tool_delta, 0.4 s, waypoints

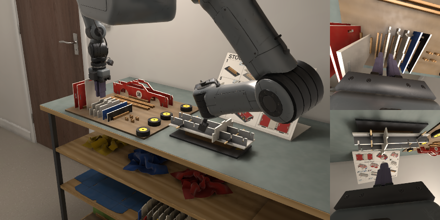R 183 429 1091, 28 56 78, -94 0 34, 0. L -296 519 1522, 0 100 0, 79 0 -62, 15. Base. Camera 610, 0 37 93, 100 0 0

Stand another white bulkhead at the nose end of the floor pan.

R500501500500500500501 L501501534500500500500 B500500500
